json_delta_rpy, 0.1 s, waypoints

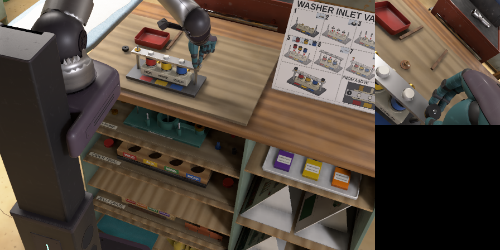R 487 -201 999, 0 0 -100, 100 6 0, 15, tips 16 30 124, 23 61 125, 6 59 124, -10 43 56, -22 42 51. Base. Camera -692 -507 1856, 70 20 -68, 29 -96 3

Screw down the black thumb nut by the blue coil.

{"arm": {"position": {"x": -1.2, "y": -0.1, "z": -0.3}, "rotation": {"roll": 0.0, "pitch": -0.2, "yaw": -58.2}, "grip": 0.00, "thumb": {"thumb_x": 3.6, "thumb_y": 25.3, "thumb_z": -9.6}, "index": {"index_x": -2.0, "index_y": -14.9, "index_z": -6.0}, "middle": {"middle_x": -0.4, "middle_y": -10.5, "middle_z": -4.9}, "ring": {"ring_x": -0.1, "ring_y": 0.3, "ring_z": -0.2}, "little": {"little_x": 0.7, "little_y": -1.0, "little_z": 0.7}}, "base": {"forward": 0.6, "left": 0.0, "turn_left": 0.0}}
